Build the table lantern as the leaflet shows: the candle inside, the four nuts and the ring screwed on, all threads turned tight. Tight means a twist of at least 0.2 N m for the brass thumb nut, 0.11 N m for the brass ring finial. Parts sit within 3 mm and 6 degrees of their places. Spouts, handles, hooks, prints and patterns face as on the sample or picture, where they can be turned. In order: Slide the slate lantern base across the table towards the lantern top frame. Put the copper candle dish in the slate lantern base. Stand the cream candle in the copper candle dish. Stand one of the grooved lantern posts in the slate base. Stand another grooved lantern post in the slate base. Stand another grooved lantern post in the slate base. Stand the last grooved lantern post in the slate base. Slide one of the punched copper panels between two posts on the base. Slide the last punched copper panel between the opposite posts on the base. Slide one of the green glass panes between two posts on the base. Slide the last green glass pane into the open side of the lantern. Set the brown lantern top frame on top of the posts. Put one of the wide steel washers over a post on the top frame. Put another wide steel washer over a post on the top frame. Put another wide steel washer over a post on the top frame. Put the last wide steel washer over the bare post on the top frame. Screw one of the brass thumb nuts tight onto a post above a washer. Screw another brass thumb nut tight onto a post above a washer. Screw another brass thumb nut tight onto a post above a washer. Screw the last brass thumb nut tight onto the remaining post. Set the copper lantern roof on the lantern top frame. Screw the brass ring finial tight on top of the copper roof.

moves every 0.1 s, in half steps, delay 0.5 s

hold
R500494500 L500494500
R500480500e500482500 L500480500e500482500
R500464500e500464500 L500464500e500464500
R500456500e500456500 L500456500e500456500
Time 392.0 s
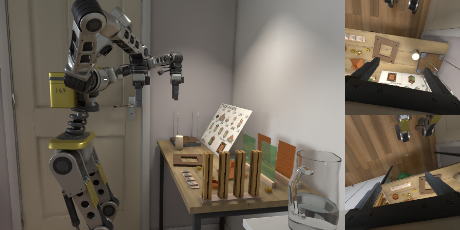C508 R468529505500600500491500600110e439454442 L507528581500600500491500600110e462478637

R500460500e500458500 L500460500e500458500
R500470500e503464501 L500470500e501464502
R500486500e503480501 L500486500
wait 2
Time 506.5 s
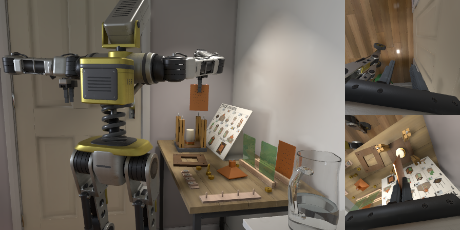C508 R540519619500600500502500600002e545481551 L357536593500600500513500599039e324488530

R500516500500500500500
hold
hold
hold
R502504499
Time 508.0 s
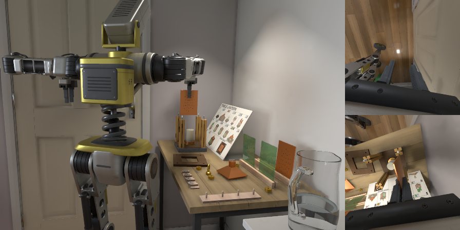C508 R529529630500600500487500599002e532484559 L357536593500600500513500599039e324488530

R500512500
hold
R500502500
hold
hold
R500508500
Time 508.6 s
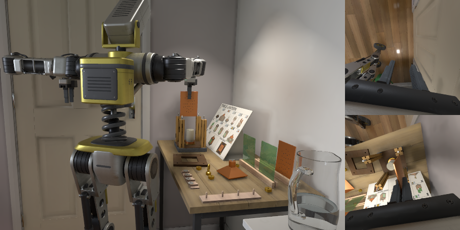C508 R529531630500600500487500599002e533485558 L357536593500600500513500599039e324488530

R500522500
R500540500
R500556500
R500564500
R500566500
R500566500
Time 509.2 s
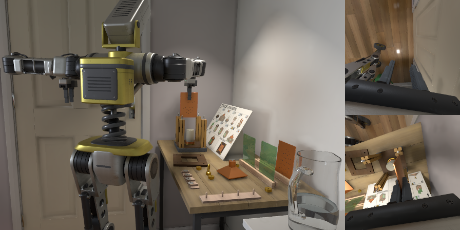C508 R529533630500600500487500599002e533486558 L357536593500600500513500599039e324488530

R500566500
R500566500
R500564500
R500554500
R500540500
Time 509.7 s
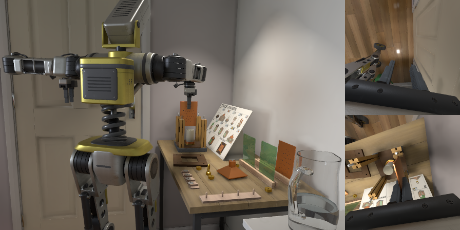C508 R529548630500600500487500599002e534494558 L357536593500600500513500599039e324488530

R500528500
R498518501
hold
hold
hold
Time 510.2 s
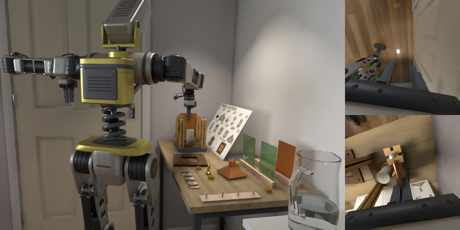C508 R529567630500600500487500599002e530504558 L357536593500600500513500599039e324488530

R502500499500500500514
hold
hold
hold
hold
hold
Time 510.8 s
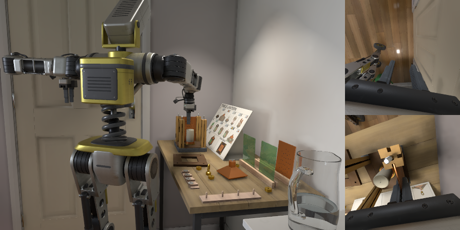C508 R529571630500600500487500599002e529505559 L357536593500600500513500599039e324488530

hold
R500488500
R500472500
R500446500
R501428497
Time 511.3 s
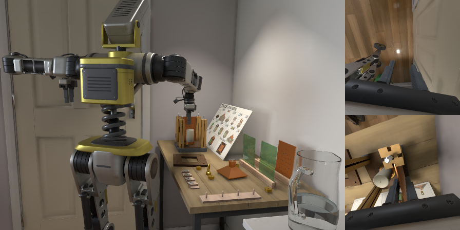C508 R529571630500600500487500599016e529505559 L357536593500600500513500599039e324488530

R509430485500504500500
R521444467498510501500
R540460445498520501500
R552470426500526500503
R559478414500528500500
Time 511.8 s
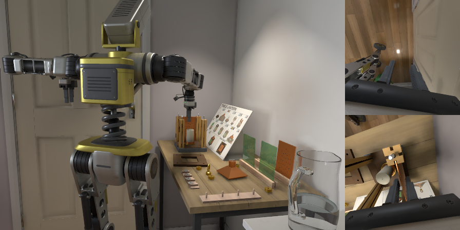C508 R529564630500600500487500599016e532502558 L357536593500600500513500599039e324488530

R562482412498528501500
R562492412498530501500
R561498410498530501500
R562504409498530501500
R562506409500528500503
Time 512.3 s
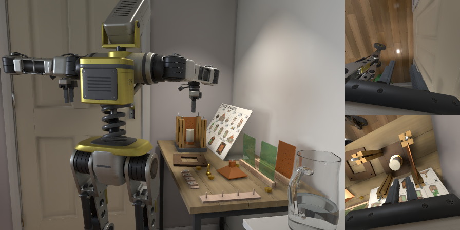C508 R538550618500600500501500600020e551496547 L357536593500600500513500599039e324488530

R561510410500528500500
R562512412498530501500
R562512412498530501500
R562512412498528501503
R562512412500528500500
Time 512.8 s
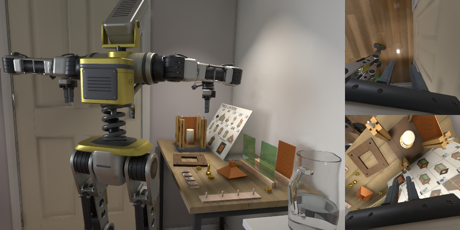C508 R557548591500600500531500595021e574496518 L357536593500600500513500599039e324488530

R562512412500528500500
R562510412500528500500
R562510412497530499500
R561512410497530499500
R562512412500528500503
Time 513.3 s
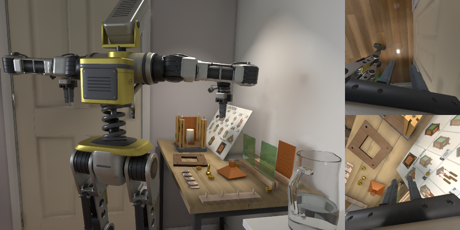C508 R574551566499600500556500583025e579495492 L357536593500600500513500599039e324488530

R564512411500528500500
R562512412500530500500
R562512412500530500500
R562512412500528500500e482490457
R562512412500528500500e483496463
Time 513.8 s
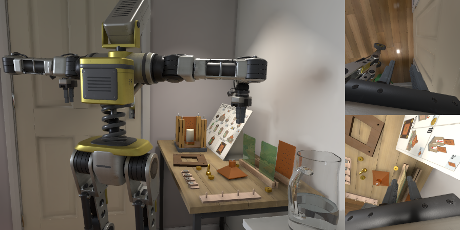C508 R592554542500600500577500564026e577490470 L357536593500600500513500599039e324488530

R560510413500528500504
R556510418499526498500
R550510429499522498500
R535506451500516500500
R521504470500510500500
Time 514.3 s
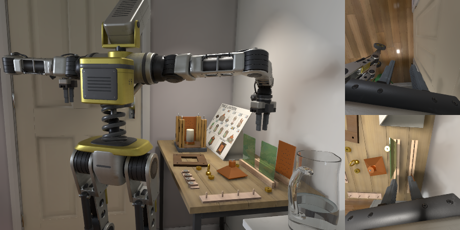C508 R609557517499600500592500539028e571486456 L357536593500600500513500599039e324488530

R510502486
hold
hold
hold
hold
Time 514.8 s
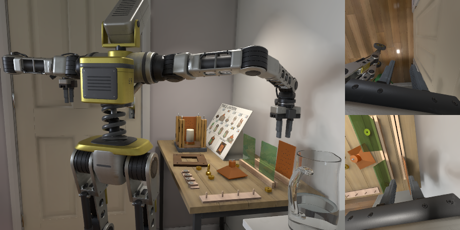C508 R622560499500600501598500521032e570485453 L357536593500600500513500599039e324488529

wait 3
R498512501
R500524500
R500536500
R500548500
R500552500500502500500
